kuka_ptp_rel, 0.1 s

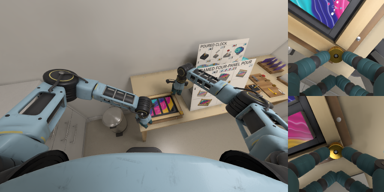R joints 58 36 -73 70 67 -80 41, 542 -237 43, -1 0 -100, 99 -14 0, 15, tips 19 -15 131, 19 15 131, -19 6 128, -19 -6 128. L joints 78 16 -114 109 -111 69 -34, 314 2 43, -1 0 -100, -69 -72 1, 15, tips 18 15 130, 19 -16 131, -19 -6 127, -19 6 128. Torso joints 760. Base. Head 0 57. Camera 124 -1 646, 54 0 -84, 0 -100 0

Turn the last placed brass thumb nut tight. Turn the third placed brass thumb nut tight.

R: PTP_REL {A1 -0.99, A2 0.16, A3 1.18, A4 1.27, A5 -0.95, A6 -0.61, A7 13.24}
R: GRIP(0.2)
L: PTP_REL {A1 1.30, A2 -0.24, A3 -1.10, A4 -0.27, A5 0.88, A6 -1.32, A7 -12.72}
L: GRIP(0.0)
